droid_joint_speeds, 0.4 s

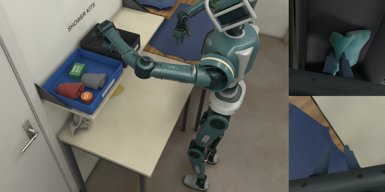R joints 96 67 -123 111 -97 63 -116, 389 -331 938, -1 1 -100, 33 94 1, 34. L joints 97 25 -86 54 -72 90 -149, 604 144 1168, 0 -33 -95, 1 -95 33, 12. Torso joints 504. Base. Camera -87 1227 2255, 28 -59 -76, -91 -42 -1

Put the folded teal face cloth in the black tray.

[0.00, 0.00, 0.00, 0.00, 0.00, 0.00, 0.00, 0.69, 0.01, -0.02, -0.01, 0.00, -0.01, 0.00, 0.01, 0.60, 0.000, 0.000, 0.000, 0.000]
